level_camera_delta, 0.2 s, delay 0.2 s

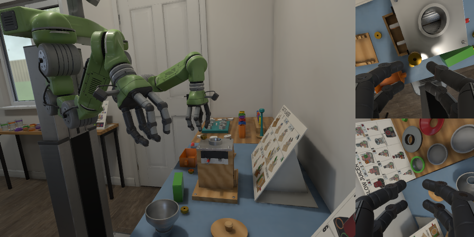R -63 137 476, 42 81 -40, -59 59 55, 24, tips 18 -20 146, 18 20 147, -18 20 146, -18 -20 147. L 71 234 887, 0 100 -1, -58 0 -82, 34, tips 19 25 146, 18 -25 147, -18 -25 147, -18 24 146. Base. Camera 466, -2 21 98, 100 8 0

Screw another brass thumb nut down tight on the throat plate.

R500500500500500500501t500500500i500500500m500500500r500500500 L500498500500500500499t500500500i500500500m500500500r500500500 B500500500
